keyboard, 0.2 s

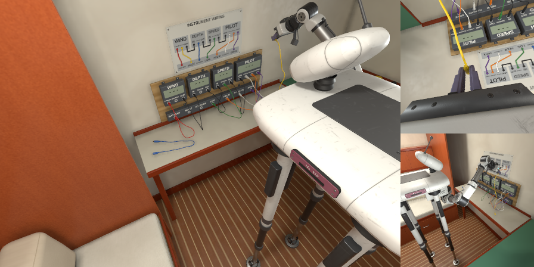R 351 424 1142, -32 64 69, -91 0 -42, 12. Base. Camera 1705, -7 68 73, 99 11 0

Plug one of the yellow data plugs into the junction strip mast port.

> a42 s23 x12
